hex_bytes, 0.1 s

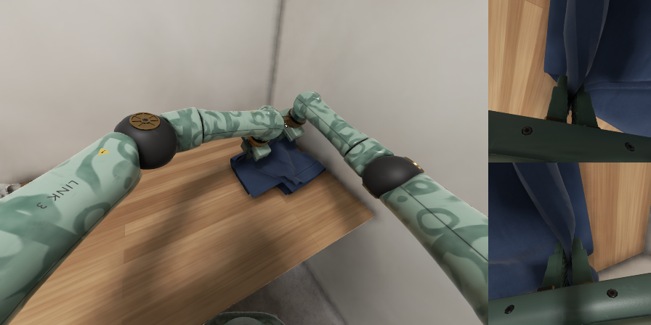R 143 420 556, -26 89 38, -50 -46 74, 7. L 13 428 458, -24 90 36, 50 43 -75, 7. Base. Head 0 46. Camera 1319, 0 72 70, 100 0 0

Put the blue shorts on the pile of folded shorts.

800800800800800800F2F800800800800800800F5283B81E7FD800800
